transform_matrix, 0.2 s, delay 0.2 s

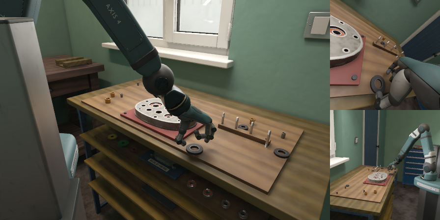R 76 -440 36, 0 0 -100, 0 -100 0, 37, tips 15 11 113, 15 83 113, 6 44 74. Base. Camera -421 -224 385, 88 -22 -41, -24 -97 1
matrix: 1.000 -0.002 0.002 0.076 -0.002 -1.000 -0.002 -0.440 0.002 0.002 -1.000 0.036; gripper: 0.037; thumb: 0.015 0.011 0.113; index: 0.015 0.083 0.113; middle: 0.006 0.044 0.074
base: 0.000 0.000 0.000

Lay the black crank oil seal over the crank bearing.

matrix: 1.000 -0.002 0.002 0.074 -0.002 -1.000 -0.002 -0.440 0.002 0.002 -1.000 0.035; thumb: 0.016 0.011 0.113; middle: 0.007 0.044 0.074
